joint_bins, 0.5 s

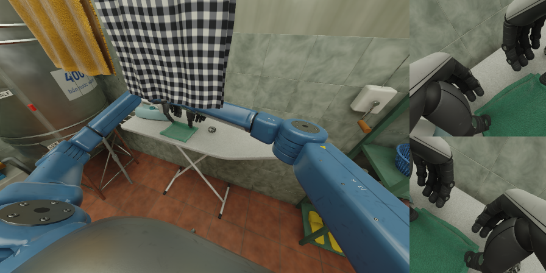R joints 83 -14 -89 64 -138 69 -97, 793 384 947, 9 18 -98, 99 9 11, 42, tips 21 35 176, 30 98 178, 6 98 178, -18 99 173, -39 102 155. L joints 37 59 -21 88 75 -64 -1, 804 519 945, 7 -20 -98, -97 21 -11, 42, tips 21 -35 177, 30 -98 178, 6 -98 178, -18 -98 172, -39 -102 155. Torso joints 343. Camera 136 37 1465, 70 28 -66, 37 -93 0

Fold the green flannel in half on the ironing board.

121 123 126 120 135 129 131 83 128 128 128 128 128 128 128 128 128 128 128 128 128 128 128 121 129 125 129 128 124 130 83 128 128 128 128 128 128 128 128 128 128 128 128 128 128 128 128
